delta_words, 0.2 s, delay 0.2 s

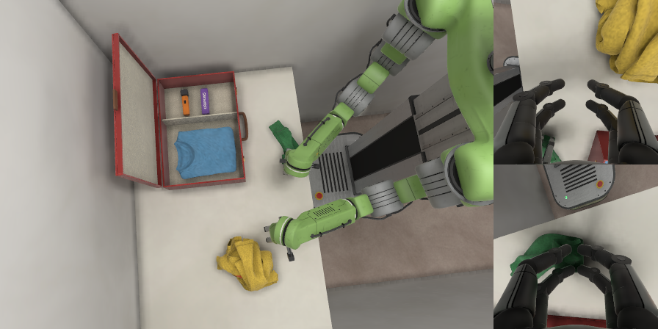R 167 1232 251, 3 98 21, -14 22 -97, 7, tips 19 -13 144, 18 10 143, -18 9 143, -18 -9 143. L 114 1147 -16, 0 100 0, -98 0 -20, 33, tips 18 25 147, 18 -25 147, -18 -25 147, -18 25 147. Base. Camera 1257, -1 98 19, 100 1 0

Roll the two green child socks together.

R right 1 down 8 tipaway 0 open 16t500492503i500509504m500510504r500487504 L right 0 open 1t500499500i500501500m500501500r500500500 B500500500
